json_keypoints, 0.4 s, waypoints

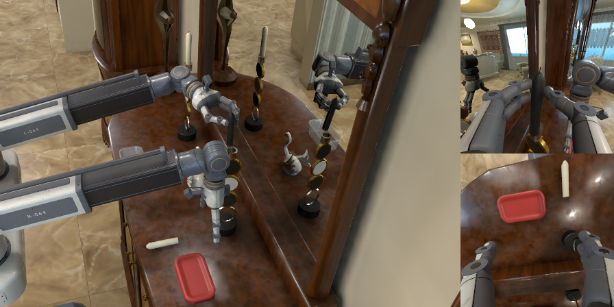R 679 -233 202, 0 0 -100, 10 100 0, 126, tips 0 -75 146, 12 74 147, -12 74 147. L 769 -84 447, 34 -94 -4, -94 -34 -5, 15, tips 0 17 145, 12 -15 147, -12 -15 147. Camera 317 -1213 1309, 30 72 -63, 94 -32 7
{"right": {"points": [679.4, -233.6, 322.3, 671.6, -306.1, 202.1, 686.1, -160.7, 202.4], "thumb": [0.0, -74.9, 145.6], "index": [11.5, 73.6, 146.7], "middle": [-11.5, 73.6, 146.7]}, "left": {"points": [728.6, 29.1, 452.2, 753.0, -89.5, 446.2, 785.7, -77.8, 448.1], "thumb": [0.0, 17.0, 145.0], "index": [11.5, -14.5, 146.6], "middle": [-11.5, -15.2, 146.7]}}

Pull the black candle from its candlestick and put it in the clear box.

{"right": {"points": [679.3, -233.4, 322.5, 671.5, -305.8, 202.4, 685.9, -160.4, 202.6]}, "left": {"points": [682.5, 99.0, 441.8, 716.4, -9.1, 401.0, 734.7, -3.9, 407.2], "thumb": [0.0, 1.0, 139.0], "index": [11.5, -1.6, 141.6], "middle": [-11.5, -1.2, 141.7]}}
